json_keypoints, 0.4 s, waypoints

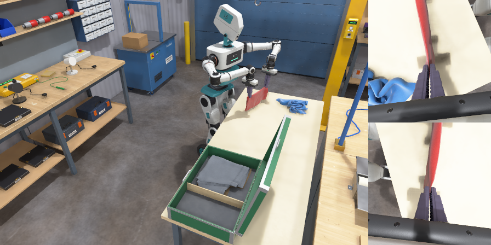R 419 -107 162, 0 13 -99, 100 2 0, 4. L 413 142 161, 0 -14 -99, -100 -2 1, 4. Base. Camera 1583 -1857 1319, -62 54 -57, 67 74 -4
{"right": {"points": [419.0, -122.3, 280.9, 406.9, -107.2, 161.8, 430.8, -106.7, 161.9]}, "left": {"points": [413.4, 158.8, 279.8, 400.9, 142.0, 161.0, 425.3, 142.6, 160.8]}, "base": [0.0, 0.0, 0.000]}

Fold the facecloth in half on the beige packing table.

{"right": {"points": [458.1, -141.8, 280.9, 448.8, -128.3, 161.7, 468.7, -126.5, 162.0]}, "left": {"points": [433.5, 135.2, 279.6, 424.2, 117.9, 160.6, 448.2, 120.1, 160.9]}}
